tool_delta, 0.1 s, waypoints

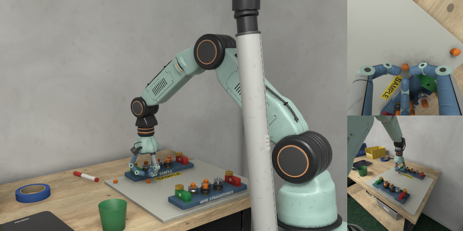R -102 468 1300, 1 100 0, -61 0 79, 21, tips 0 -19 132, 16 9 133, -16 9 133. Base. Camera 509, 0 19 98, 100 2 0

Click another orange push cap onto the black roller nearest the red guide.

R499500515499501500501t500500500i500499500m500500500 B500500500
